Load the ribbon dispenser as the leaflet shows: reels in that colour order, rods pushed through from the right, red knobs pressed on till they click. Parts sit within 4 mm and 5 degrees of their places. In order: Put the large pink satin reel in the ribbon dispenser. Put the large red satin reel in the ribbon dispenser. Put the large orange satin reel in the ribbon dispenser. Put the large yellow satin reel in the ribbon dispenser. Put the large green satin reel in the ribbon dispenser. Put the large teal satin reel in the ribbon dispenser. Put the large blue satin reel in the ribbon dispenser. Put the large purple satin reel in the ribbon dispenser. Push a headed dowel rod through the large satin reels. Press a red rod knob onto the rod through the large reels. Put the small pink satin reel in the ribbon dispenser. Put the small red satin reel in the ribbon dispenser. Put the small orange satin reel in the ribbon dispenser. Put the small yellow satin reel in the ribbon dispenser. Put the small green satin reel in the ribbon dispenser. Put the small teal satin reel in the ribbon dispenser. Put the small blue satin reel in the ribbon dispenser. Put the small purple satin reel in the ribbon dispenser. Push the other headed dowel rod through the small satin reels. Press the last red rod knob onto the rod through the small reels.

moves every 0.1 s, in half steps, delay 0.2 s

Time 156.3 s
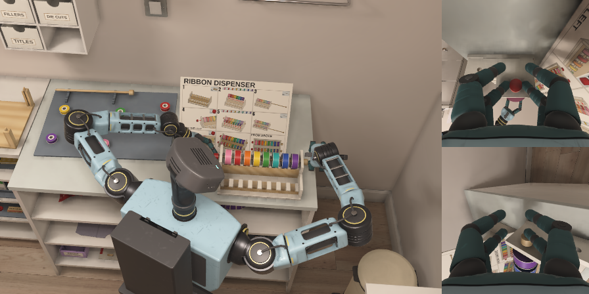C551 R595864535504581559495559420030t519477631i519523631m481523631r481478631e600805428 L497870537564577496506500600029t519523631i519477631m481484633r481519633e389813520

hold
Lm500508498r500492498
Lm500503499r500497499
Lt500501500i500499500m500499500r500501500
Lt500504500i500496500m500497500r500503500
Lt500501500i500499500m500497500r500503500
Lt500499500i500501500
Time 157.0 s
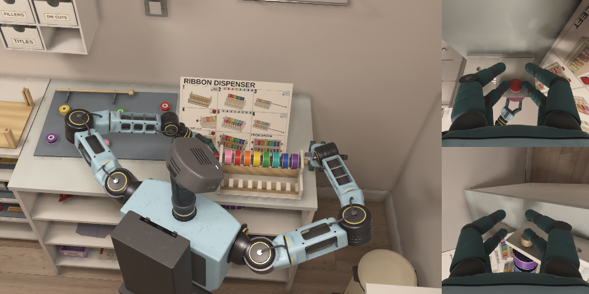C551 R595864535504581559495559420030t519477631i519523631m481523631r481478631e600805428 L498870537564577496506500600030t519523631i519477631m481483633r481520633e390813521

Lm500496499r500504499
Rm500500499 L496500498m500494498r500504498
L490500500m500496498r500502498
L482500500500500503500m500498499r500500499
